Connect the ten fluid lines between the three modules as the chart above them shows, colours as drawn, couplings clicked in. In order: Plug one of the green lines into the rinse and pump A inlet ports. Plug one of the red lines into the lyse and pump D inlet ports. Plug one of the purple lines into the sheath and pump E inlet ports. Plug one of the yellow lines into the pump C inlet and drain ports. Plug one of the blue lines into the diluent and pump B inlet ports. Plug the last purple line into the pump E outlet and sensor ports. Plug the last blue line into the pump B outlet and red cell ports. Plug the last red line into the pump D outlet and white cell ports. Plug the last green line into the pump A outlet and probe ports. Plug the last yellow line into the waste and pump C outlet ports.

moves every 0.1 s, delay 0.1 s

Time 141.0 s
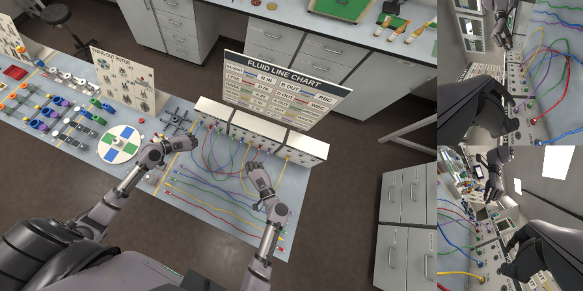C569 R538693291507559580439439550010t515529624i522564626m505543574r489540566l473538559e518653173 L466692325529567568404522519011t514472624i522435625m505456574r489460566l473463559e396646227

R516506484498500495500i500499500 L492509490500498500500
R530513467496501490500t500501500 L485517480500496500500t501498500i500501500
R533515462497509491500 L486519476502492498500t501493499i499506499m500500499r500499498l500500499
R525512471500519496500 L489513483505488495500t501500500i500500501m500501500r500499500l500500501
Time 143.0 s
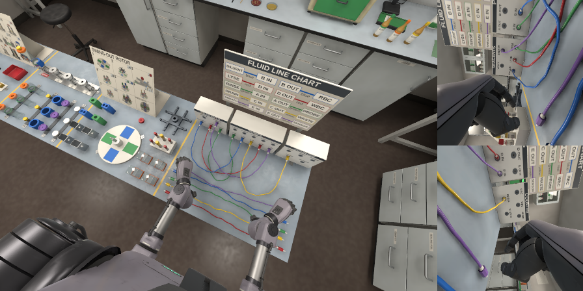C569 R584718242575564486540472587009t515530624i522563626m505543574r489540566l473538559e511650159 L448718302442562553453528416009t515471625i522437626m505456574r489460566l473463560e429649194

R508509493493509500500 L498508497494491503500
R505505496496506500500 L499505499496495502500
R502502498498503500500 L499502500498497501500
hold
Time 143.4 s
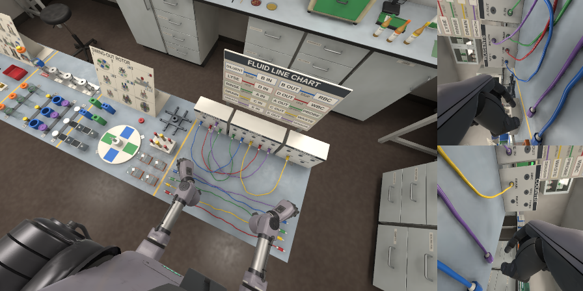C569 R587721238573563472550479584009t515530624i522563626m505543574r489540566l473538559e515652163 L447721301434563541463520409009t515471625i522437626m505456574r489460566l473463560e434650198

hold
hold
hold
R500511501 L501510500
R499520502 L502519500501501501500
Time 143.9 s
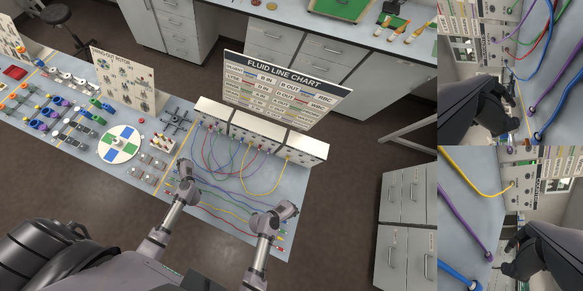C569 R587721238573563472550480584009t515530624i522563626m505543574r489540566l473538559e515652164 L447721301434563540464520409009t515471625i522437626m505456574r489460566l473463560e434650198

R500520503 L502519501
R499515501 L501515500500500500500
R500511500 L500511500
R500508500 L500508500
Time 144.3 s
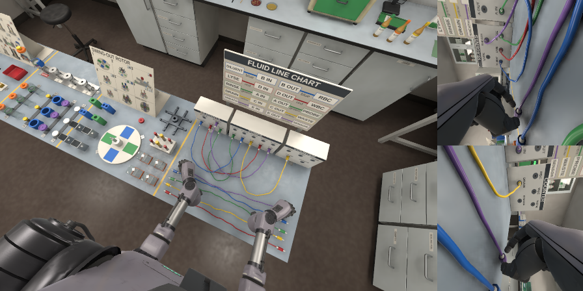C569 R587730239573562472550480584009t515530624i522563626m505543574r489540566l473538559e517653169 L448729301433562541463520409009t515471625i522437626m505456574r489460566l473463560e437652202

R500504500 L500505500
hold
Rt502499501
Rt502500501i500498500 Lt502498500i500502500
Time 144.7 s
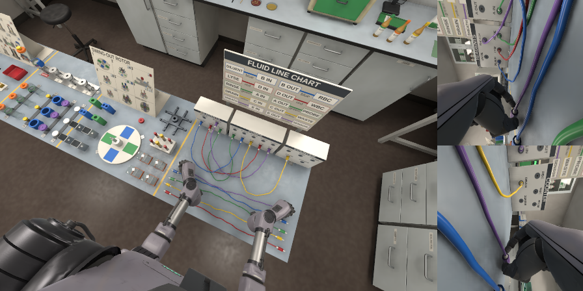C569 R587730239573562472550480584008t513530624i522563626m505543574r489540566l473538559e517653170 L448730301433562541463520409009t513471624i522437626m505456574r489460566l473463560e437652203

Rt502504501i500495500 Lt502495500i500506500
R500502499t502505500
Rt502506500i500494500 Lt502495500i500506500
Rt501507500i499493500 Lt501495500i499507499
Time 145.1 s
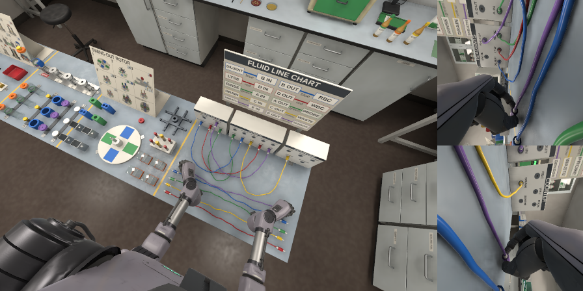C569 R587730239573562472550480584003t514534625i522560626m505543574r489540566l473538559e517653170 L448730301433562541463520409004t514467625i522440626m505456574r489460566l473463560e437652203

Rt501503499i499496499 Lt501497499i499506498l500500499
Rt501508497i499492496m500500499r500500498l500500499 Lt501492497i499510496m500500498r500500498l500500498
Rt502513495i499487494m500500497r500500497l500500497 Lt502486495i499515493m500500497r500500497l500500497
Rt503514495i499484493 Li499515494m500500497
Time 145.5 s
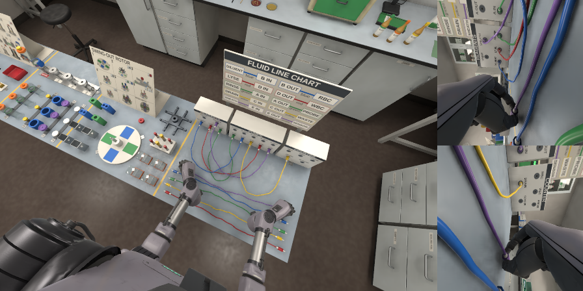C569 R587730239573562472550479584001t514536624i522560626m505544573r489540565l473538558e517653170 L448730301433562541463521409002t514466624i521442626m505456573r489459564l473463558e437652203

R499502498t503513496m500500497r500500497 Lt503486496i499515494m500500497r500500497l500500497
Rt503512496m500500497r500500497l500500498 Lm500500497r500500497
Rm500500497l500500498 Lm500500497l500500498
Rm500500497r500500497l500500498 Lm500500497r500500497l500500498
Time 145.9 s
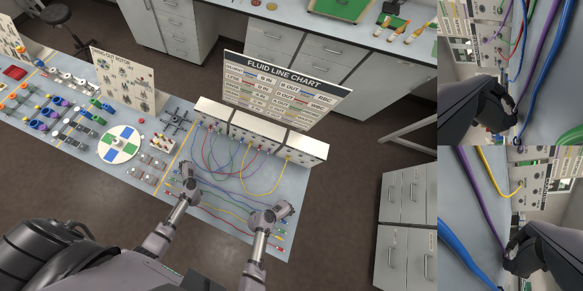C569 R587730239573562472550479584000t513536624i522559626m505544569r489540561l473538555e517653170 L448730301433562541463521409001t513465624i521442626m505456569r489459561l473463555e437652203

R498499496500498501500t504515494i499481492m500500497l500501498 L498498496500501500500t504483494i499518492m500500497l500499498
R494486488504490499500t505525489i498472486m500500497r500501497l500501498 L495483488503507497500t505474489i498527486m500500497r500499497l500499498
R489470479508481496500t505525490i498473487m500500497l500501498 L495465479507514493500t505475489i498526487m500500497l500499498
R482462475508475496500t505521492i498477490m500500497r500501498l500501498 L506457477508520489500t505478491i498523489m500500497r500499498
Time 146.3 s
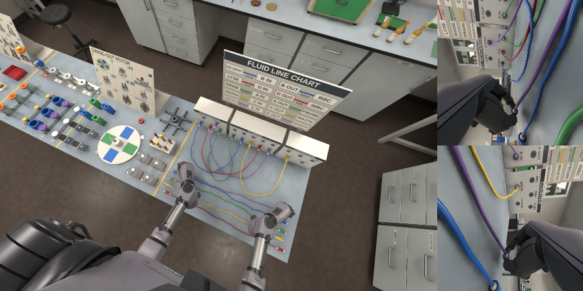C569 R585724236577562485538474589000t511537623i521558625m505544565r488541558l473539553e513650158 L447723297441563550456526414000t511464623i521443625m505456565r488459558l473462553e432649193

R481462483507472497500t507524490i498475488m500501498r500501498 L523458484508524488500t508476490i498526487m500499498r500499498l500499499
R485468506506471497500t509528488i498473486l500501499 L542467498507526487500t509474489i498528485m500499498l500499499
R489475526505470497500t509529487i498471484m500501499r500501499 L554476507505528487500t509472488i497530484r500499499
R491480538504470498500 L558481513504528488500l500499499
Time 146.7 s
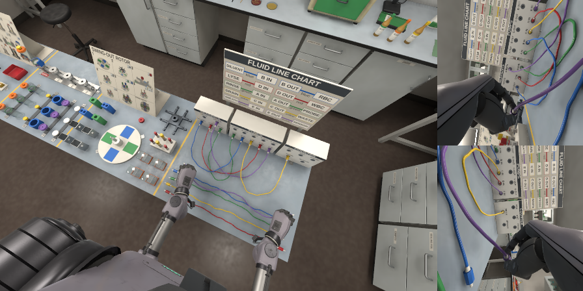C570 R578712236579559518504466594000t511537624i521557625m505544563r488542556l472540551e510644143 L460711294470566569437541434000t511464623i521443625m505455563r488458556l472461552e428643183

R492482539502471498500 L556481514504527490500t510472487
R492483538501473498500 L553482513504526491500i498529484
R492483539499474498500 L551483513503527492500
R492484540497475498500 L551484513502527494500
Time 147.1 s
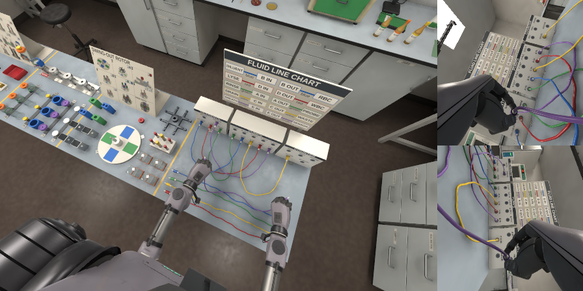C569 R574705253567556549466465587000t511537623i521557625m505545563r488543556l472540551e517646144 L485703299507564577424553463000t511464623i521444625m505455563r488457556l472460551e430646188

R492483541496475499500 L551484513502526495500
R492482545495476499500 L550484514502526495500
R491481548494477499500t511528487 L549484514501526496500
R491482544493481500500 L542487513500522497500
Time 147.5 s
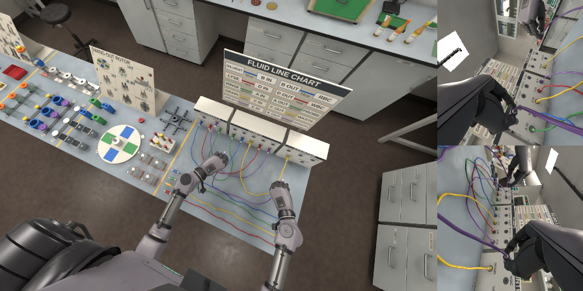C569 R570697274545559566434473570000t511537623i521557625m505545563r488543556l472540551e526653159 L510696305542560568419559498000t511464623i521443625m505455563r488457556l472460551e437652204

R493485535493486500500 L535490509499517498500t512472487
R495490524495491501500 L523493506500512499500
R497493515497494501500t510526489i498474486 L514495504500508499500
R498497506t509518494i498481492r500501499 L506498501t510474489i498526486
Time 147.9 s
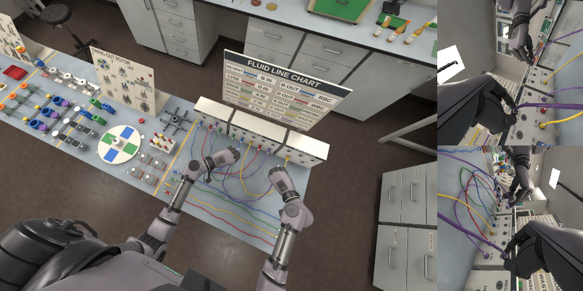C569 R567693285535565568424477561000t512537624i521558625m505545563r488543556l472540551e529655171 L521693307555559559422561513000t512464624i521443625m505455563r488457556l472460551e442654214

R499499502t509513496i499486494 L502499500t509482493i499519491
Lt508487496i499514495
Rt506515495 L501500501500501500500i499514494
Rt503515495
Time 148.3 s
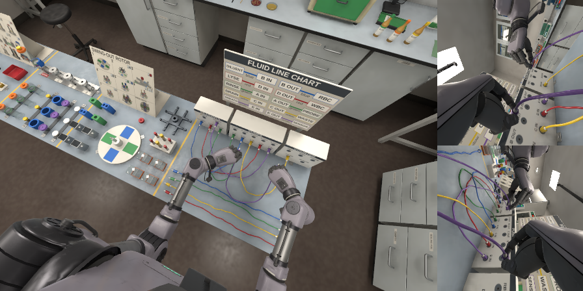C569 R567692286534565568423477560002t517535624i521558625m505545563r488544555l472540551e529655172 L522693307556559558422561514002t517466624i521442626m505455563r488457556l472460551e442654215

Lt503485495
hold
B502495500
B506483500
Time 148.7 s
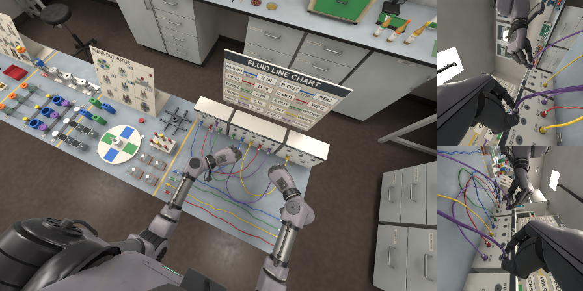C569 R567692286534565568423477560002t516535624i521558625m505545563r488544555l472540551e529655172 L522693307556559558422561514002t517466624i521443625m505455563r488457556l472460551e442654215

B512468500
Rt502515495r500500501 L503499499t502485495 B516455500
B519448500
B519447500
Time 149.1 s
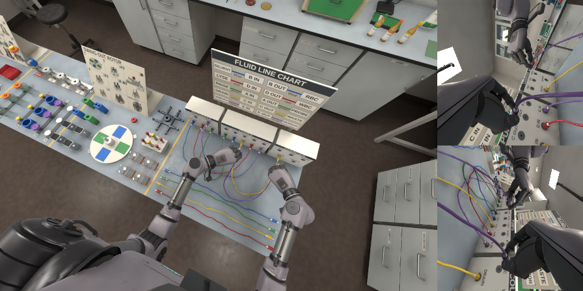C569 R567692286534565568424477560002t516535624i521558625m505545563r488544555l472540551e526655172 L522692307556559558422561514002t516466624i521443625m505455563r488457556l472460551e439654215

B517453500
B514462500
B510475500
hold
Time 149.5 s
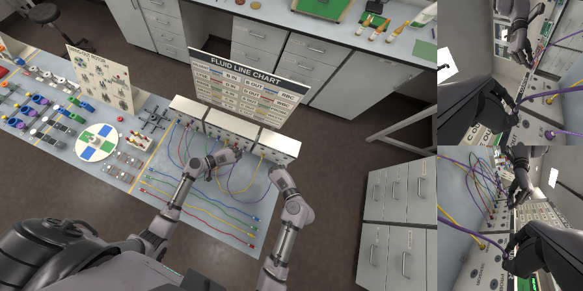C569 R568692286534565568423478560001t515535624i521558625m505545563r488544556l472540551e529655172 L522692307556559558422561514002t516466624i521443625m505455563r488457556l472460551e442654215

R497501500
hold
Lt502485495i499514495
Rt502514495
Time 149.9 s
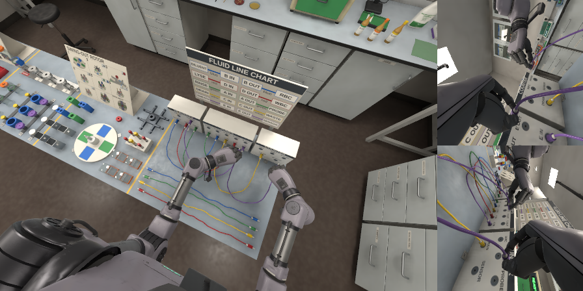C569 R567692286534565568423477560001t515535624i521558625m505545563r488544556l472540551e529655172 L522692307556559558422561514002t516466624i521443625m505455563r488457556l472460551e442654215

hold
hold
hold
hold
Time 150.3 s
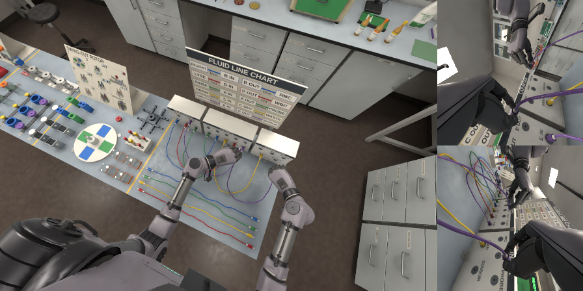C569 R567692286534565568423477560001t513535624i521558625m505545563r488544556l472540551e529655172 L522692307556559558422561514002t514466624i521442626m505455563r488457556l472460551e442654215

R502519503500499500500 L505509504500501500500
R505538507500498500500 L510517508501502500500
R507546509t504516495i499485494 L512519512501502499500
R507546509500498500500t505519493i499482492 L512518514501502499500t504483494i499517493
